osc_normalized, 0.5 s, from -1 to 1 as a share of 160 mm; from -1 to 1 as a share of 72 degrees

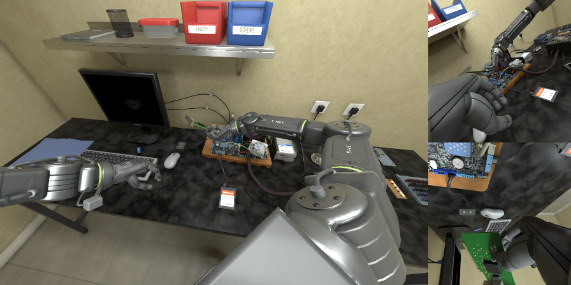R 570 -350 207, 92 38 7, -19 61 -77, 0, tips 12 35 103, 20 42 105, 5 43 104, -8 36 47, -18 35 43. L 418 -43 249, -17 -30 -94, -31 92 -23, 17, tips 13 -25 104, 20 -54 105, 6 -55 105, -8 -34 56, -18 -33 50. Camera 119 -50 644, 58 -43 -70, -59 -80 0

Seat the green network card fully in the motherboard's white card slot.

[0.182, -0.202, 0.071, 0.169, 0.129, -0.178, 1.00, 0.000, 0.000, 0.000, 0.000, 0.000, 0.000, 0.000, 0.000, 0.000, 0.000, 0.000, 0.000, 0.000, 0.000, 0.000, 0.000, 0.000, 0.000, 0.000, 0.000, 0.000, 0.59, 0.000, 0.000, 0.000, 0.000, 0.000, 0.000, 0.000, 0.000, 0.000, 0.000, 0.000, 0.000, 0.000, 0.000, 0.000]
